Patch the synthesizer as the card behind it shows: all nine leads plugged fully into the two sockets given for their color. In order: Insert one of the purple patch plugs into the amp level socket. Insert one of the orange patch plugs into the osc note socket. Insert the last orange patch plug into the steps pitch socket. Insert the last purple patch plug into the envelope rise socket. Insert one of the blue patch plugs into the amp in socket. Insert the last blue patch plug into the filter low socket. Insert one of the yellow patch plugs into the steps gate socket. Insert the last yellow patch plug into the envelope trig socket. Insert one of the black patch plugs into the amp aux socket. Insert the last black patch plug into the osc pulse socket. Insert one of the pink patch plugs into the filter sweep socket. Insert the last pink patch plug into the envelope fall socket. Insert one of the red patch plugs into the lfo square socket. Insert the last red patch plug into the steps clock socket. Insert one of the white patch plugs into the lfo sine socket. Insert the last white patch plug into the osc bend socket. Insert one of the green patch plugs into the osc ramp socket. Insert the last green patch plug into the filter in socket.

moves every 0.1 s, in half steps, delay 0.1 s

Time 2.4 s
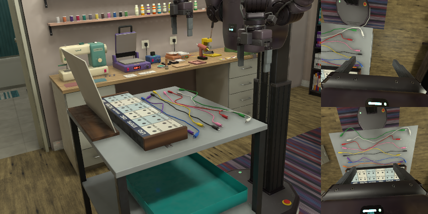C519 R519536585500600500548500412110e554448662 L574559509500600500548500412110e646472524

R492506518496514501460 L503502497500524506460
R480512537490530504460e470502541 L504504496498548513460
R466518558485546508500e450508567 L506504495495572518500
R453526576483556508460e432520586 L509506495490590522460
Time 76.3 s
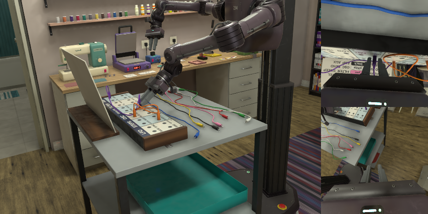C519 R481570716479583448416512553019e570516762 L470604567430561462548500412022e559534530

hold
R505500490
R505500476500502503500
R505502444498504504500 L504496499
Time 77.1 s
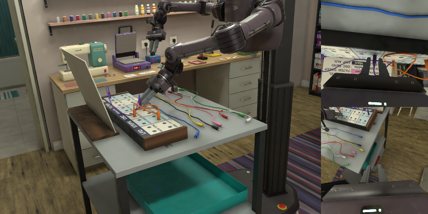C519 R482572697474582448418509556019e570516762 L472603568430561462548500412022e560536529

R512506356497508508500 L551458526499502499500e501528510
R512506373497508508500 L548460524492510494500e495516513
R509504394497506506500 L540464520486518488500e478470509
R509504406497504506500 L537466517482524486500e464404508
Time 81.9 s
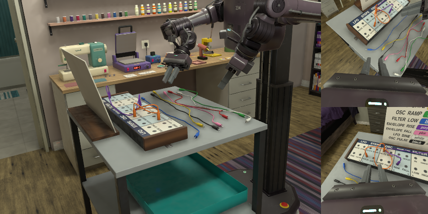C519 R502579554454567442422500563019e510538667 L549570499454583531540488591022e649519510

B500500567
B500500562
B500500552
B500500540
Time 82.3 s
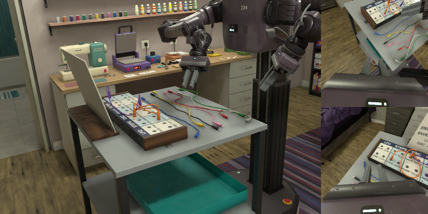C519 R522579533466567434411500546019e506538645 L579570488448583521520488597022e674519519

B500500526
B500500511
hold
hold
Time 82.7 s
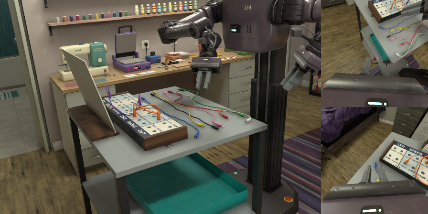C519 R532579525472567432407500538019e506538636 L592570485447583516512488599022e684519524

R500508500 B500500501
R500522497
R499546490
R495570486
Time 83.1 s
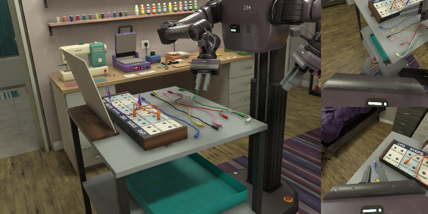C519 R531583524472567432407500538019e507539636 L592570485447583516512488599022e684519524

R492582483
R489582483
R492570485
R496552490
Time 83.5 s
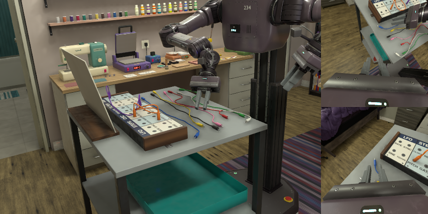C519 R529599520472568432407500538019e508543635 L592570485447583516512488599022e684519524

R499532496
R499516501
R500504503
hold
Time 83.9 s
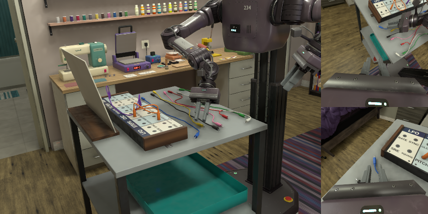C519 R529608518472567432407500538019e510544633 L592570485447583516512488599022e684519525

hold
R496502493
R494508481499500501500
R490516471
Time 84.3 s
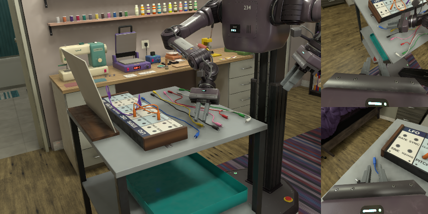C519 R528608517472567432407500538019e510545633 L592570485447583516512488599022e684519524

R489524467
R490526471
R492526480
R495518488
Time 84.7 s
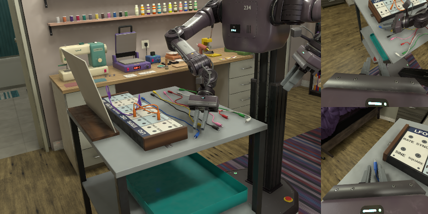C519 R526614510472567431407500538019e515546627 L592570485447583516512488599022e684519524

R497510497
hold
hold
R500498503
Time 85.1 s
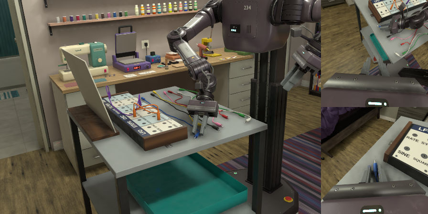C519 R525617508472567431407500538019e517547626 L592570485447583516512488599022e684519525

hold
R500498503499502499481
hold
hold
hold
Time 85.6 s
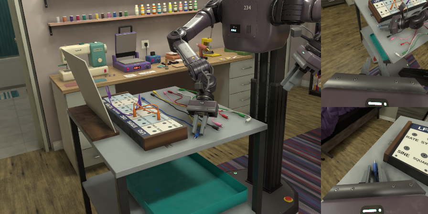C519 R525617508472567431408500539017e517547626 L592570485447583516512488599022e684519525

hold
hold
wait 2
R504486507
R505474512
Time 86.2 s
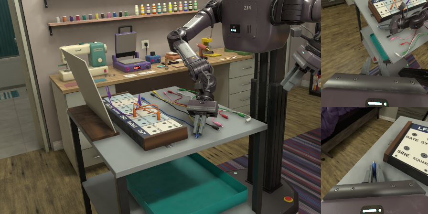C519 R526616508472567431408501539010e516547626 L592570485447583516512488599022e684519525

R506462516
R506456519
R504464516
R502478511
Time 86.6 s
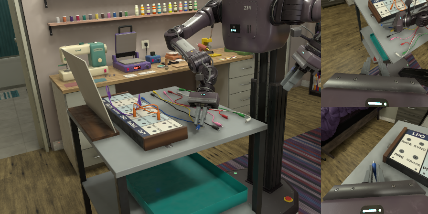C519 R527609511472567431408501539010e514545628 L592570485447583516512488599022e684519525

R503490506
hold
hold
hold
R502488509
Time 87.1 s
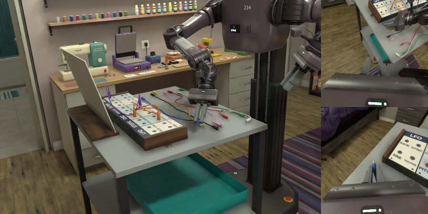C519 R527607511472567431408500539010e513544629 L592570485447583516512488599022e684519524

R505472517499502499500
R506448533495514488500
R503428554493528477500
R492420580486548461500
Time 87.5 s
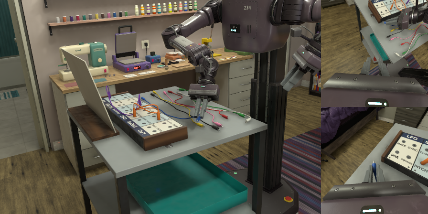C519 R528601515471567431410505543010e510544632 L592570485447583516512488599022e684519525

R474422602480566448500
R453440618477576442500
R439462620476578444500
R438482610477572451500
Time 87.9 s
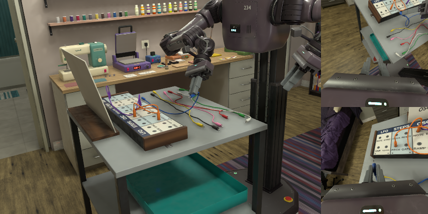C519 R522585535466569436445540573010e509556646 L592570485447583516512488599022e684519525

R442494596478564458500
R446498589478562461500e485500552
R445498594476564459500e446446568
R437498600474566459500e442428585
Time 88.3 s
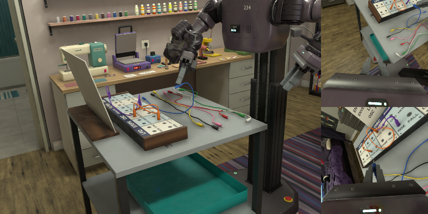C519 R510582557460571442502564577010e511565660 L592570485447583516512488599022e684519524

R434498609471572456500e451428598
R429496618465578453500e466418615
R426496621461582454500e484412625
R424496621460584456500e508434622
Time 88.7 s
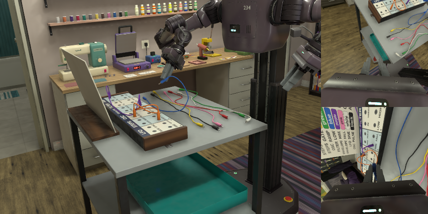C519 R495582580453573450559568543010e500549683 L592570485447583516512488599022e684519524

R414496611459584458500e525458607
R399498594457584461500
R381498560455584465500
R369498522453584467500
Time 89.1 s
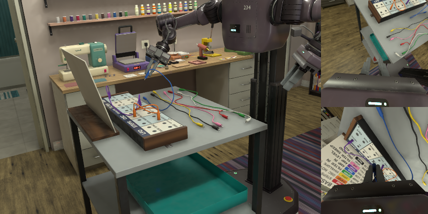C519 R475581604447574458585546475010e505537707 L592570485447583516512488599022e684519524

R367502488456578470500
R373506464462568476500
R398530463472550485500
R432560473482532492500
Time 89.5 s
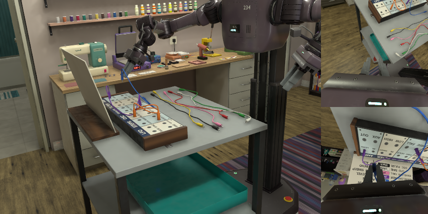C519 R446582603443575467560510420010e502541699 L592570485447583516512488599022e684519524

R467570487490516498500
R490562498
R501546501
R506526500
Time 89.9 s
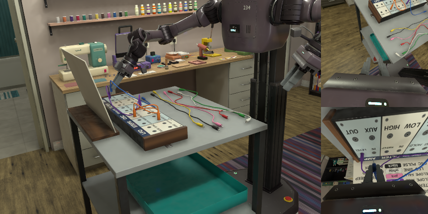C519 R435597599441575470547501411010e503548694 L592570485447583516512488599022e684519525

R504510499
R503504500
hold
hold
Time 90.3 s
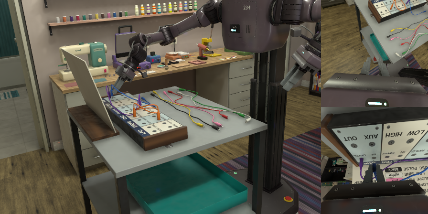C519 R436599599441575469547501412010e503548694 L592570485447583516512488599022e684519524

hold
R501502501
R501506501
R501508501
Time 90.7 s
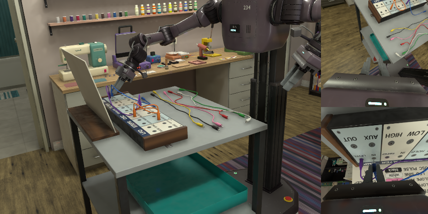C519 R436600599441575469547501412010e503548694 L592570485447583516512488599022e684519524

R501508501
R501508501
R500510503
R500510503
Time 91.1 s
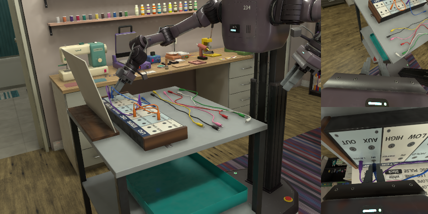C519 R436602598441575469547501412010e503549693 L592570485447583516512488599022e684519524

R500512503
R501516504
R501520504500500497500
R501522504
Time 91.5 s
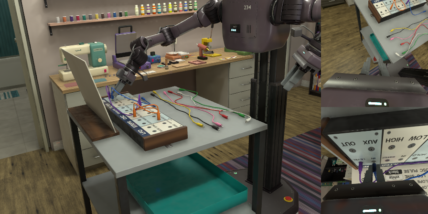C519 R436603598440574469547500412010e504550694 L592570485447583516512488599022e684519524

R503522506
R503528506
R504532504
R504536504
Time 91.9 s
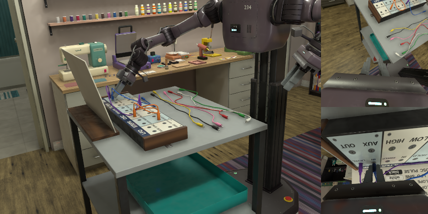C519 R436604598439573468547500412010e504550694 L593570485447583516512488599022e684518524

R505540506
R505544506
R505548506
R507554507
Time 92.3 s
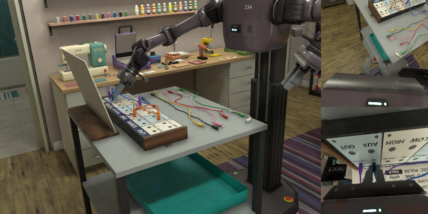C519 R436604598438572468546499411010e504550695 L593570485447583516512489599022e684518524

R507558507
R507562507
R494504500500500500500
L494500500
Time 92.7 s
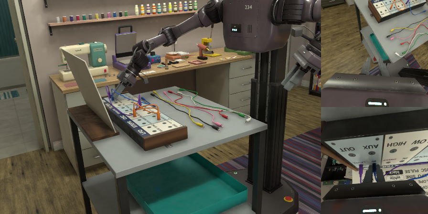C519 R436605599437571467546499411010e505550695 L593570485447583516512489599022e684518524

R496496498499500499500
hold
hold
hold
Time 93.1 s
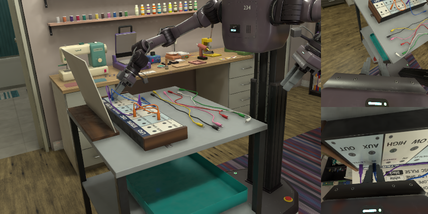C519 R436605599438572468546499411010e505551695 L592570485447583516512488599022e684519524

hold
R497494500
hold
hold
R501498501500500500500
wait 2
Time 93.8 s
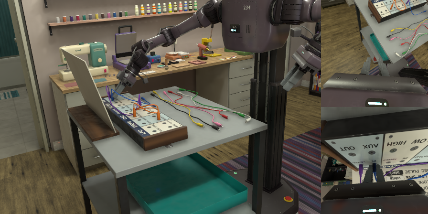C519 R436605599438572468546500411010e505550695 L592570485447583516512488599022e684519524

hold
R501498501499500501512 L492500512500502500500
L480502526500504500500
L459504550500508503500
L438508575500512503500
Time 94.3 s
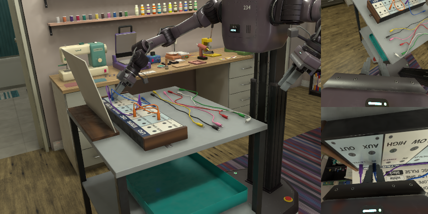C519 R436605599438572468546500411010e505550696 L589571489447583517514488598022e684518524

R501494501 L421510594501516504500
R504488504499500501500 L409512608500518506500
R511482509 L404514614500518506500
R521476514 L404512617501518507500
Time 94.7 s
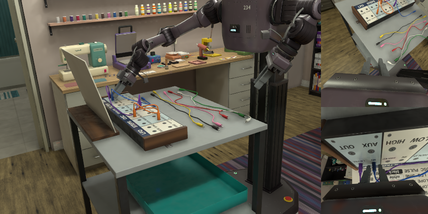C519 R436603598438571467546499411022e505550696 L573573507447582523525489596022e679518521

R526470517 L403512616501518507500e424494461
R529466517 L403512616501518507500e408494462
R530464516501498499500 L403512613501516507500e395498468
R530464518506492500500 L404514614500516506500
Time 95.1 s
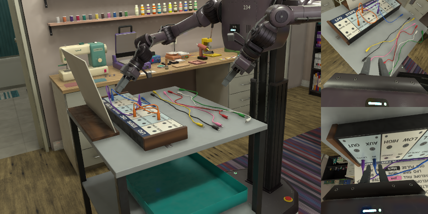C519 R442596602438571467546499411022e505547701 L548577535447579532540489591022e657517511

R530464518517474506500 L401512614501518507500
R530464518529456511500 L401512614500518508500
R532464520540436515500 L403512613500516508500
R531466523550422519500 L403512613501516510500e367510518
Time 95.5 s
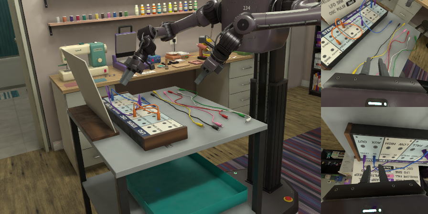C519 R448590605441572465562512422022e506543705 L529580557449577539551491586022e636519508

R530468527551414524500 L403512613501516510500
R528468528547410525500 L403512613501516510500
R525470534545408526500 L404516612501516510500
R524472535543406529500 L403518610501516510500
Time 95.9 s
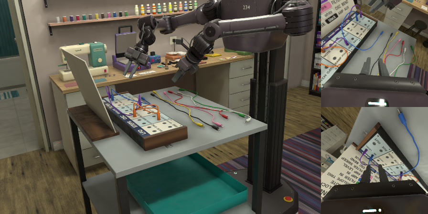C519 R454583611453578458588545484022e507534712 L507583582449573546562493578022e608522514

R521474538538406530500 L406532605501514510500
R519476539534406531500 L415548596501514510500
R518478540531404534500 L430566580500512508500
R515482543528404534500 L445572561500510508500
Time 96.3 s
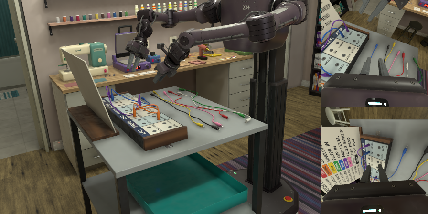C519 R458577621469582452553557563022e512525722 L484593609451569553572497569022e581530535

R512484546525404537500 L464566538501506507500
R511486544521402538500 L479554522
R509488546518402538500 L488536508500500503500
R508490547514402539500 L496520504
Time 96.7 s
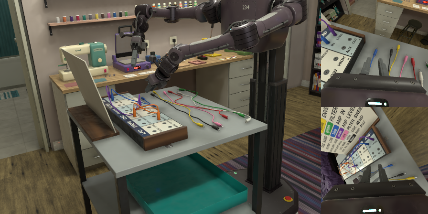C519 R460574630481584449489550586022e516521726 L477605617451567556575499567022e576536544

R506490548509404540500 L500506500499500501500
R506490548507404540500
R508490547502412538500 L503498497
R508490544500424533500
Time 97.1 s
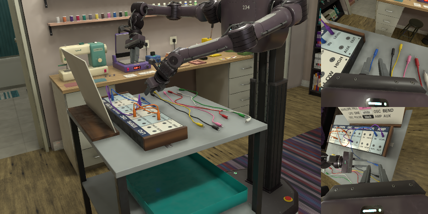C519 R461572642496584446416526547022e520517730 L476608618451567555575500566022e575537546

R508490541500446524500
R507492534498466515500
R504494529498484507500
R505494520
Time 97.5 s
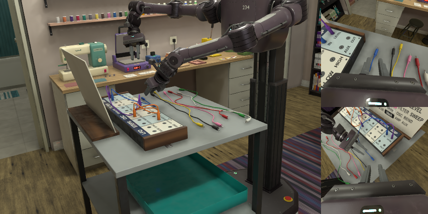C519 R461570651503583445402512513022e522514731 L476608617451567555575500566022e575538546

R506496513
R504498507
R504498502
hold
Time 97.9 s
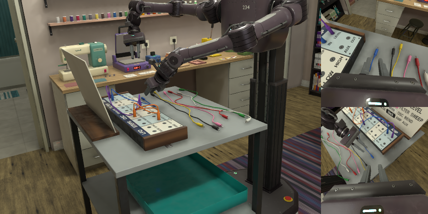C519 R462570653503583445402512513022e523513732 L476608617451567555575500566022e575538546

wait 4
R506498497 L506498497
R507498496
hold
hold
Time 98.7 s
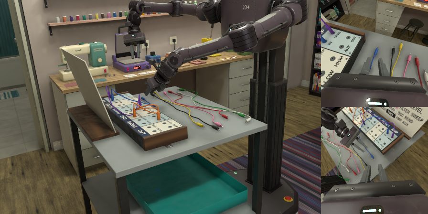C519 R462570653503583445402512513022e523513732 L476608617451567555575500566022e575538545

hold
L497502508
L488506519
L479514533
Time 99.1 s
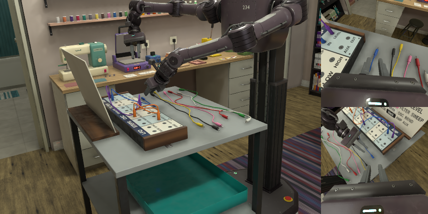C519 R462570652503583445402512513022e523513732 L475609618451567555575500566022e575538546

L474522540500498500500
L478530536
L485532525500498500500
L492522512
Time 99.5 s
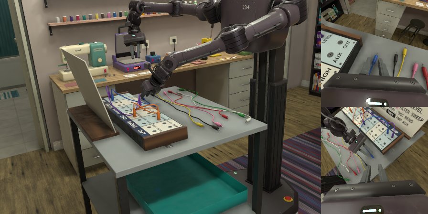C519 R462570653503583445402512513022e524513732 L469615626451567555574500567022e570541558

L498512504
hold
hold
hold
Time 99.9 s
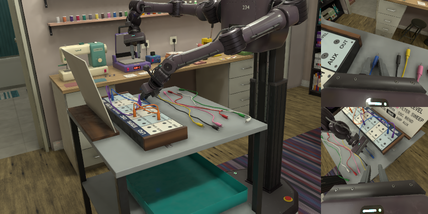C519 R462570652503583445402512513022e523513732 L468617627450567555574500567022e569543562

L503498500500500500478
hold
hold
L506498500
hold
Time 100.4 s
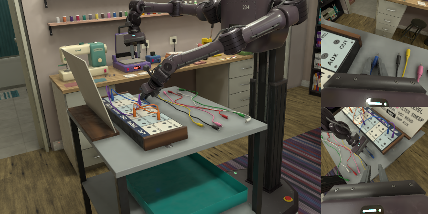C519 R462570653503583445402512513022e523513732 L468617627450567555574500567011e569543562

hold
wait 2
L504494499
L507488496500498500500
L510476491501494499500
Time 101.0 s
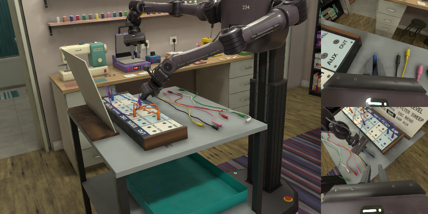C519 R462570653503583445402512513022e523513732 L468617627450567555574500567010e569543562

L513466488505490493500
L516458485515472481500
L519454483526454469500
L518452481534438461500
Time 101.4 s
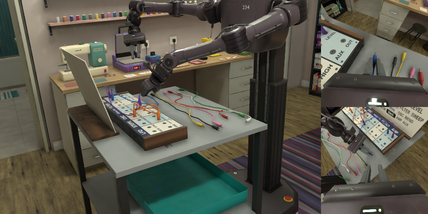C519 R462570653503583445402512513022e523513732 L470611625449568553565491575010e571541555

L515450481539426457500
L515450478542422457500
L513452475543422458500
L510454472546420461500
